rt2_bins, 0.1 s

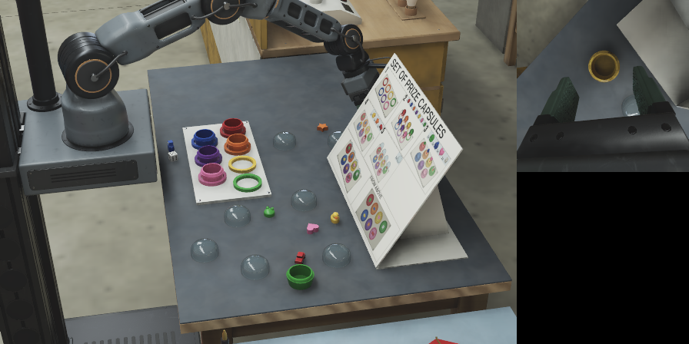R 720 80 82, 40 -22 -89, -50 -86 -1, 72. Base. Camera 171 -1670 1084, 12 83 -55, 99 -16 -2

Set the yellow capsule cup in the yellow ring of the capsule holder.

0 132 126 125 128 128 128 59 128 128 128
